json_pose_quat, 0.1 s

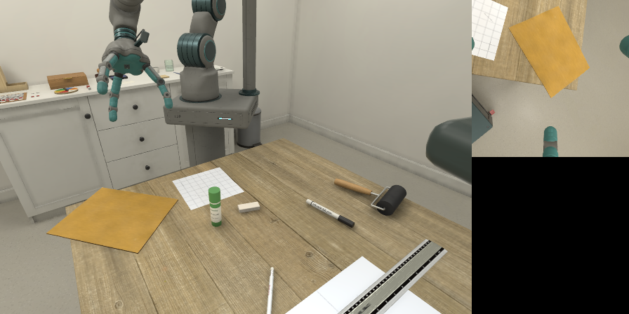R 433 -55 242, 61 24 -75, 48 -87 11, 179, tips 0 -104 179, 84 49 180, -84 49 180. Camera 1063 375 449, -86 -19 -47, -21 98 -2
{"arm": {"position": [0.433, -0.055, 0.242], "rotation": [0.037, -0.901, -0.253, -0.350], "gripper": 0.179, "thumb": [0.000, -0.104, 0.179], "index": [0.084, 0.049, 0.180], "middle": [-0.084, 0.049, 0.180]}}

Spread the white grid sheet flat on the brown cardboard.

{"arm": {"gripper": 0.167, "index": [0.076, 0.044, 0.182], "middle": [-0.076, 0.044, 0.182]}}
